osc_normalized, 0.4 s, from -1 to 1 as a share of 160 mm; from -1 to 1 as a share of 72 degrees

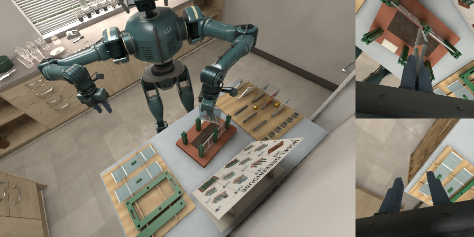R 369 -328 1093, 1 1 -100, 34 94 1, 40. L 521 130 1049, -1 1 -100, 81 -58 -1, 2. Base. Camera 930 -43 1641, -59 4 -81, 25 96 -13

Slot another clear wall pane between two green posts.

[0.000, 0.000, 0.000, 0.000, 0.000, 0.000, 0.26, 0.220, -0.493, -0.002, -0.001, -0.003, -0.243, 1.00, 0.000, 0.000, 0.000]
